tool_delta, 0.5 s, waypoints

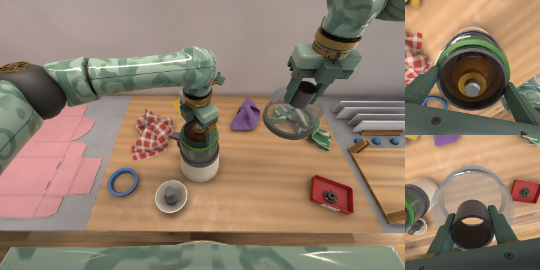R 238 299 325, 0 100 1, 100 0 -5, 48. L -11 425 325, 1 100 1, 58 0 -81, 99. Base. Head 0 54. Camera 662, 0 81 58, 100 0 0

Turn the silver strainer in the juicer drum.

R500500499500500500490 L499499501500500474490 B500500500
